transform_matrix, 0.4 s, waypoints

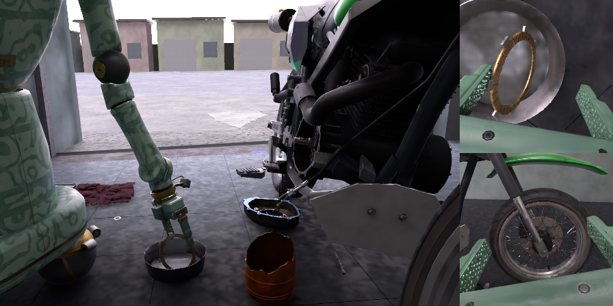R 524 -389 657, 96 27 -7, 28 -92 26, 110. L 384 289 109, 28 4 -96, 81 -55 21, 97. Camera 805 -557 588, -29 92 -24, 95 30 -1
right matrix: -0.004 0.283 0.959 0.524 0.268 -0.924 0.273 -0.389 0.963 0.258 -0.072 0.657; gripper: 0.110
left matrix: 0.520 0.807 0.279 0.384 0.833 -0.551 0.041 0.289 0.187 0.211 -0.959 0.109; gripper: 0.097

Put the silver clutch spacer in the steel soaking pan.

right matrix: -0.004 0.282 0.959 0.524 0.268 -0.924 0.273 -0.389 0.963 0.258 -0.072 0.657
left matrix: 0.517 0.810 0.277 0.383 0.835 -0.548 0.043 0.289 0.187 0.209 -0.960 0.109; gripper: 0.105
